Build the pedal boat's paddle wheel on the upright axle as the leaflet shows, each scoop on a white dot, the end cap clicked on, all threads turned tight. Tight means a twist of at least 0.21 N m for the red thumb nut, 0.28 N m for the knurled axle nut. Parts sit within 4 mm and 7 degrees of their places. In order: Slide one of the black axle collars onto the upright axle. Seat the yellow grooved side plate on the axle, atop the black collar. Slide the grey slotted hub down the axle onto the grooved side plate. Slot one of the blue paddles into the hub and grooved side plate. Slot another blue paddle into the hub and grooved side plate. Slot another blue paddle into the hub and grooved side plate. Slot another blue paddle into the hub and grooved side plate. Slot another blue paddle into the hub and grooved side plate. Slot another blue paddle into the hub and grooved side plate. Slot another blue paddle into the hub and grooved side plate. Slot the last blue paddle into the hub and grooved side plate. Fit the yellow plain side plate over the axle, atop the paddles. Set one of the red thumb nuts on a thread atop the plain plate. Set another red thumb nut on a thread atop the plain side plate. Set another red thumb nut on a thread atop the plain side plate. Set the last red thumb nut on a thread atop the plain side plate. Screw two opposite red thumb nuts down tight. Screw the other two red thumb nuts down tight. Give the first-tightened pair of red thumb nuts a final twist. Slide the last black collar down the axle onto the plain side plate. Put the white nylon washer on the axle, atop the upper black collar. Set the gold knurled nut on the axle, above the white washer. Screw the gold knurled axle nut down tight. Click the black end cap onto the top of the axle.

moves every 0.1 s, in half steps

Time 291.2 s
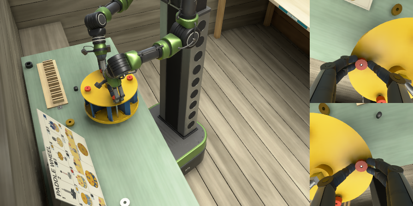C545 R435761562500600501468499595025t500478645i512521646m488519646e466706657 L453761515501600500433501574025t500523645i512482645m488479646e529707556

R502498499498358501500 L503496501500354500500t500503500m500497500
R500498500497356499500 L501498502500354500500i500498500
R500500500499360498500t500501501i500498501m500499501 L498500501498358501500t500499500i500500501m500502500
R500498500501378497500t500503501i500496501m500497501 L498500501497376504500t500496500i500502501m500504500
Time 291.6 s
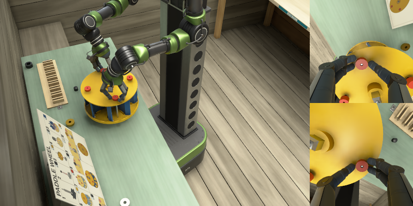C545 R435761561499600499409500542027t500477645i512522647m488521646e461707646 L453761515502600501400502501028t500524645i512480646m488478646e538707564

R501498502501402497500t500504500i500495500 L498498501497400504500
R501500502502454499500t500505500i500495500m500495500 L498498501497452504500t500496500i500503500m500504500
R503502501502508499500t500504499i500497499m500498499 L499500503499508503500t500496500i500503500m500504500
R503502501502564499500t500510497i500492497m500493498 L502500504498564501500t500498500i500499500m500501500
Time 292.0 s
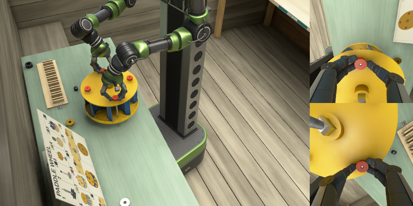C545 R435761561500600500402500521021t500480646i512519647m488519647e458707640 L452761514500600500403500478022t500520645i512482646m488481647e542707565

R501500502500602500500t500515494i500487495m500489496 L502500504498604501500t500496499i500503499m500504499
R501500502500626500500t500514494i500488496 L501500502500630500500t500489496i500508497m500508497
R498500501500638500500t500514494i500488496m500488496 L501500502501644502500t500485494i500512496m500512496
R501500502500644500500 L501500502501648502500t500484494m500512496
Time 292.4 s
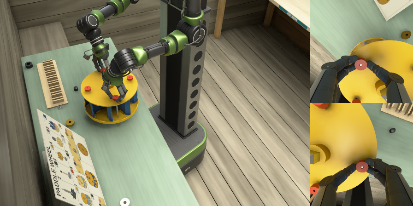C545 R434761561500600501439499579019t500481645i512517646m488518646e463707649 L453761515501600499412501547019t500519645i512484645m488482646e536707562

R501498502498644501500t500515494i500487496m500488496 L501498502501648502500t500485494
R501498502496628502500 L501498502503632501500i500509497
R501498502496606502500 L503498501503610501500
R501498502496570502500 L503498501502572499500
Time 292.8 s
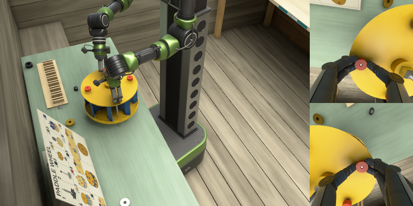C545 R434761561501600501504499600019t500481645i512517646m488517646e466706658 L452761515499600500466500594019t500519645i512484645m488482646e526707554

R503498501 L502498499502540499500
R503498501499516503500
Lt500488496i500506498m500509497
Lt500490497i500505499m500507498
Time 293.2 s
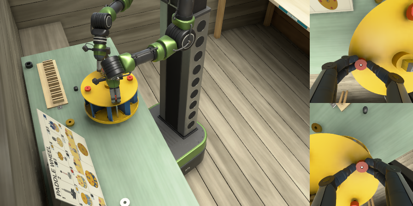C545 R434761561500600500515500599019t500481645i512517646m488517646e466706660 L452761515500600500477500597019t500519645i512484646m488482646e524707552

L503498501t500489496i500506498m500508497
Lt500487495i500508498m500509497
R501498502500492500500t500510497i500492498m500492498 L503498501500492500500t500491497i500505498m500506498
R501498502500472500500t500502499i500498499m500498499 L503496501500472500500t500498500i500501500m500502500
R501498502500444500500t500499500i500501500m500501500 L503496501500442500500t500501500i500499500m500499500
